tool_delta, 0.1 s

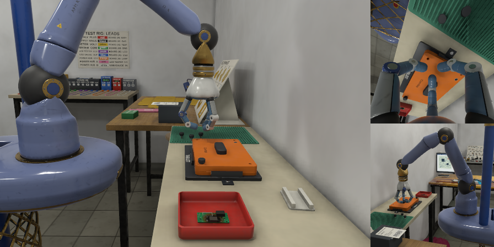R 50 184 753, 0 100 -1, 100 0 -1, 23, tips 0 -19 133, 17 10 133, -16 10 133. Base. Camera 1047, 0 22 98, 100 -1 0

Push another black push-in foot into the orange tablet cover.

R555502499500501528501t500500500i500500500m500500500 B500500500
